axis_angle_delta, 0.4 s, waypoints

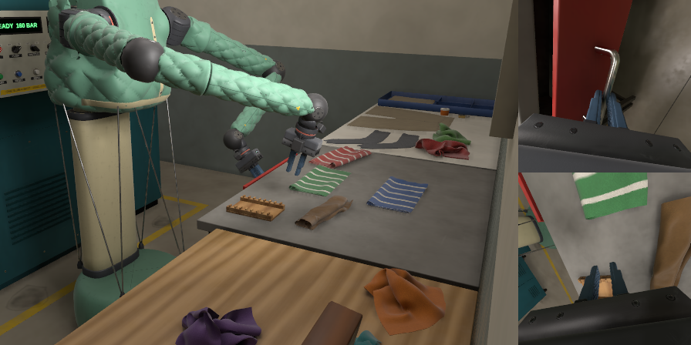R 862 -123 906, -26 -2 -97, 96 6 -26, 20. L 547 234 706, 67 4 -74, -74 -5 -67, 12. Base. Camera 1506 -1450 1393, -48 82 -32, 86 51 2

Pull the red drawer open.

right position: 0.0 0.0 0.0
left position: -15.9 -0.9 0.0; rotation: 0.43 0.74 -0.52 0.5; gripper: 0.0
base: 0.0 0.0 0.0
